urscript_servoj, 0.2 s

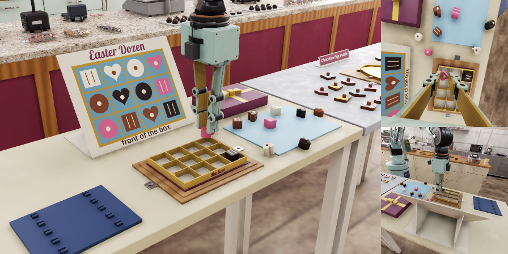R joints 29 48 73 0 58 152, 853 -453 85, 0 0 -100, 1 100 0, 26. Torso joints 41. Base. Camera 1464 247 503, -56 -71 -42, -78 62 0
servoj([0.5029, 0.8381, 1.2812, 0.0000, 1.0184, 2.6456])
rq_move(217)
set_torso([0.041])
set_base([0.000, 0.000, 0.0000])

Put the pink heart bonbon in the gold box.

servoj([0.5029, 0.8450, 1.2892, 0.0001, 1.0027, 2.6449])
